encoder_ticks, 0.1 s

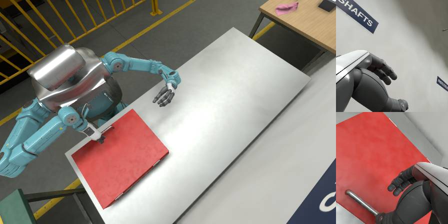R joints 125 29 -85 128 96 -93 98, 369 -67 205, -32 -1 -95, 95 3 -32, 48, tips 15 15 124, 21 78 125, 4 78 125. L joints 21 50 14 112 141 -40 -9, 489 272 335, 12 -99 -3, -76 -8 -65, 44, tips 15 -17 124, 22 -76 125, 4 -76 125. Torso joints 208. Base. Camera 812 112 1039, -32 21 -92, 63 77 -4
3465,2379,1078,3506,3145,994,3160,48,15,15,124,21,78,125,4,78,125,2289,2616,2211,3324,3653,1590,1949,44,15,-17,124,22,-76,125,4,-76,125,208,0,0,2048

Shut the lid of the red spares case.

3492,2404,1102,3498,3163,972,3129,48,15,15,124,21,78,125,4,78,126,2289,2616,2211,3324,3653,1591,1949,45,15,-17,124,22,-76,125,4,-77,125,208,0,0,2048
